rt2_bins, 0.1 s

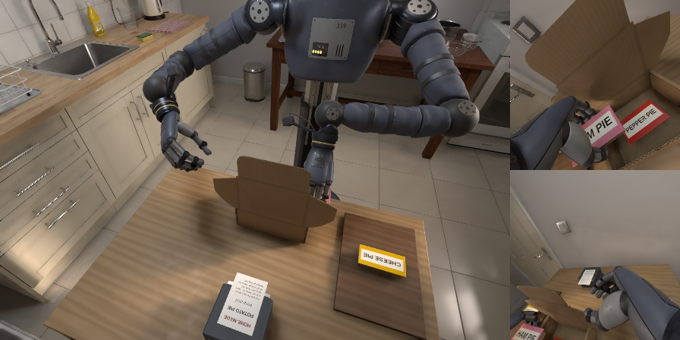R 571 -264 257, 7 82 -57, 100 -9 0, 26, tips 15 26 124, 21 68 125, 4 68 125, -12 69 122, -28 70 109. L 515 3 123, 0 0 -100, -100 8 0, 46, tips 15 -13 124, 21 -75 125, 4 -75 125, -12 -74 122, -28 -77 109. Camera 1024 -12 680, -70 -18 -69, -24 97 -1

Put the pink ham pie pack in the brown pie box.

0 128 128 128 128 128 128 185 128 128 128 128 128 128 128 128 128 128 128 128 128 128 128 127 112 127 128 128 128 171 128 128 128 128 128 128 128 128 128 128 128 128 128 128 128
